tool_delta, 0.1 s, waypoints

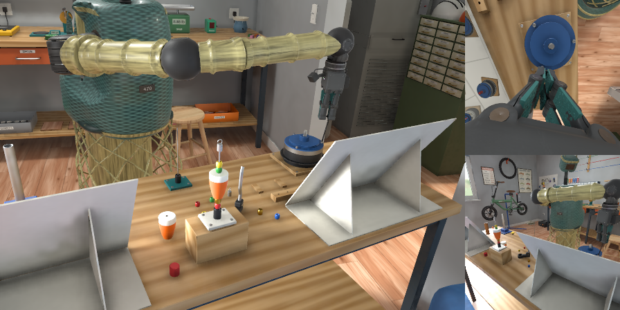R 330 431 1219, -1 100 0, 0 0 100, 3. Camera 613, 2 44 90, 100 -5 0

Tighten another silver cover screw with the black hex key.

R495494501500499578497
